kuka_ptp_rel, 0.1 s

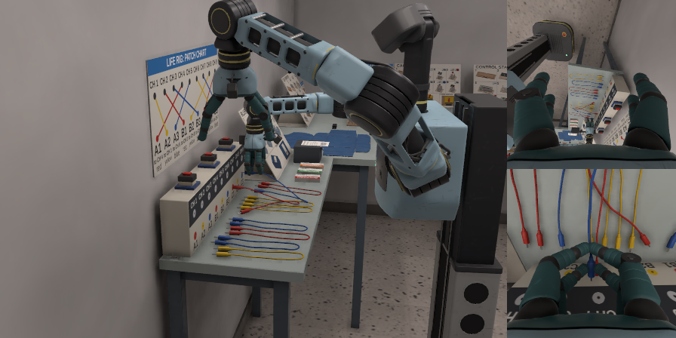R joints 93 72 -94 89 91 -89 -67, 480 -427 104, -1 1 -100, 11 99 0, 0, tips 19 -8 128, 19 3 128, -19 11 130, -19 -11 130. L joints 151 49 -122 82 -45 106 36, 439 273 404, 2 -20 -98, 100 7 0, 112, tips 19 66 131, 19 -66 131, -19 -66 131, -19 66 131. Torso joints 697. Base. Camera 289 1290 638, 11 -95 -29, -99 -11 -1

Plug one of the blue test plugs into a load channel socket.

R: PTP_REL {A1 -0.01, A2 -1.05, A3 0.20, A4 -1.36, A5 0.03, A6 -0.20, A7 -0.30}
